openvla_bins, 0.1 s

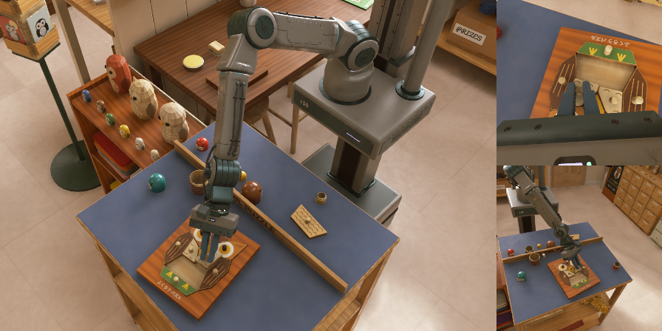R -102 228 1210, -19 95 25, -95 -24 19, 10. Camera 1144, 1 -63 -78

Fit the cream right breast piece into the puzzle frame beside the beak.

128 129 131 128 128 128 0
